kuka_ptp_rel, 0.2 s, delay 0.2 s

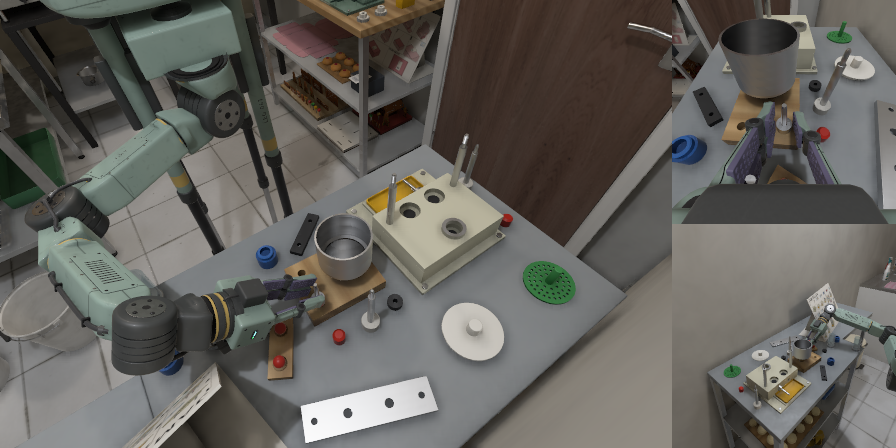R joints 69 86 -78 92 140 -82 -69, 712 -19 75, -5 84 -54, 100 6 0, 23. Torso joints 594. Base. Camera 990 -92 609, -56 27 -78, 50 86 -6

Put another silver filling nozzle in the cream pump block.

GRIP(0.0)
